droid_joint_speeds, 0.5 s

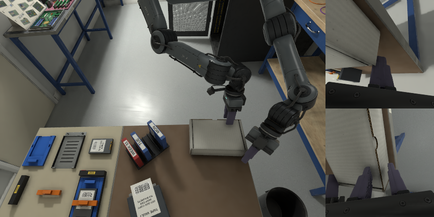R joints 46 -13 -45 55 -51 -78 9, 571 114 70, 35 -2 -94, -94 4 -35, 34. L joints 54 12 -27 31 -50 -22 17, 742 145 56, 46 -47 -75, 71 70 0, 0. Torso joints 509. Base. Camera 940 -117 710, -56 -7 -82, 0 100 -9

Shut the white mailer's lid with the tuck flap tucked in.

[-0.01, 0.01, 0.04, 0.05, -0.04, -0.04, 0.01, 0.64, 0.01, 0.00, 0.00, -0.02, 0.00, 0.00, -0.01, 1.00, 0.000, 0.000, 0.000, 0.000]
